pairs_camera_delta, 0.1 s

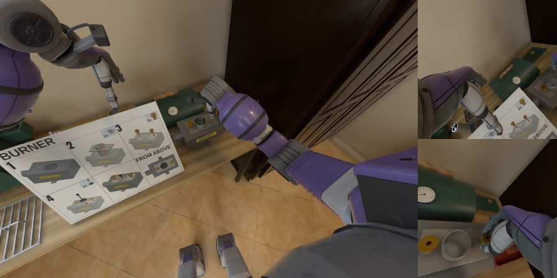R 15 -116 650, 0 56 83, 10 -82 56, 21, tips 14 27 124, 24 62 126, 6 62 125, -11 44 56. L -248 -130 387, 0 56 83, 25 80 -54, 96, tips 15 12 123, 21 -106 124, 4 -106 125, -13 -107 122. Base. Head -14 56. Camera 580, 0 -56 -83

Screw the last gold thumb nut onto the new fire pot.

R: position x=+0 y=+1 z=+1 rotation rx=+0.0 ry=-9.0 rz=-13.2 grip=+3 thumb thumb_x=+0 thumb_y=-2 thumb_z=+0 index index_x=+0 index_y=+1 index_z=+0 middle middle_x=+0 middle_y=+1 middle_z=+0 ring ring_x=+0 ring_y=+0 ring_z=+0 | L: position x=+0 y=+0 z=+0 | base forward=+0 left=+0 turn_left=+0.0
